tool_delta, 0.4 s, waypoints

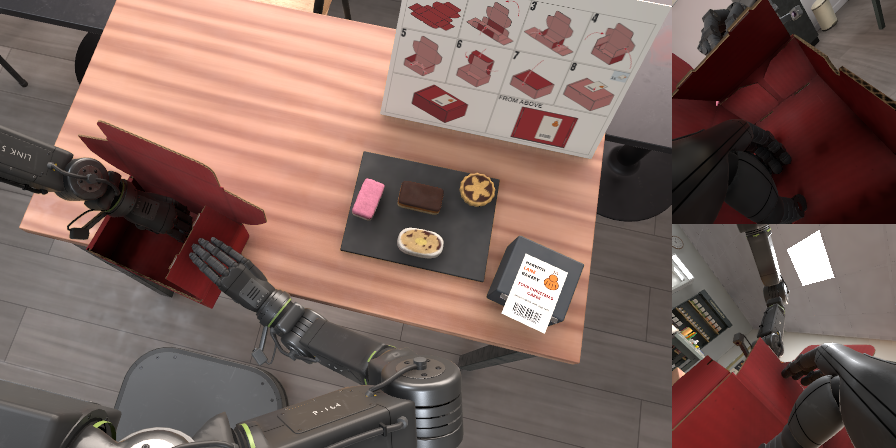R -218 926 213, -67 48 57, -42 -87 25, 81, tips 13 -10 103, 17 81 106, 3 90 105, -10 90 102, -24 87 86. L -321 998 295, 0 100 0, -97 0 24, 33, tips 13 -18 103, 18 -64 105, 3 -63 104, -10 -66 102, -23 -68 92. Base. Camera 1812, -1 95 30, 100 1 0

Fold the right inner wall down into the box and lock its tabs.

R501498506506499497486t500515502i500493500m500491500r500492500l500494503 L501503510499500500506t500505501i500500500m500498501r500500500l500500500 B500500500
